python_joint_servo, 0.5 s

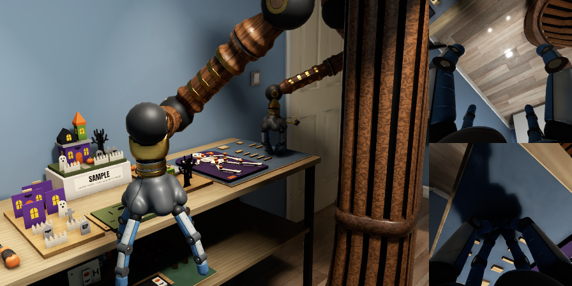R joints 91 73 -123 111 61 -67 -32, 449 -502 25, 0 1 -100, 46 89 1, 10, tips 0 -14 178, 14 0 178, 0 15 178, -15 0 178. L joints -3 51 105 127 -50 -102 -35, 217 618 127, 0 0 -100, 0 -100 0, 195, tips 0 110 179, 110 0 179, 0 -110 179, -110 0 179. Torso joints 480. Base. Camera -286 1164 559, 52 -81 -26, -85 -53 -4
right.servo_j([1.592, 1.280, -2.148, 1.935, 1.061, -1.164, -0.554])
right.gripper.move(0.010)
right.move_thumb(0.000, -0.014, 0.178)
right.move_index(0.014, 0.000, 0.178)
right.move_middle(0.000, 0.015, 0.178)
right.move_ring(-0.015, 0.000, 0.178)
left.servo_j([-0.044, 0.897, 1.837, 2.210, -0.881, -1.780, -0.615])
left.gripper.move(0.195)
left.move_thumb(0.000, 0.110, 0.179)
left.move_index(0.110, 0.000, 0.179)
left.move_middle(0.000, -0.110, 0.179)
left.move_ring(-0.110, 0.000, 0.179)
torso.move(0.480)
base.move(0.000, 0.000, 0.000)

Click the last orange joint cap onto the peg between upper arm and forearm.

right.servo_j([1.589, 1.303, -2.121, 1.972, 1.082, -1.195, -0.535])
right.gripper.move(0.000)
right.move_thumb(0.000, -0.007, 0.174)
right.move_index(0.005, 0.000, 0.172)
right.move_middle(0.000, 0.003, 0.172)
right.move_ring(-0.004, 0.000, 0.172)
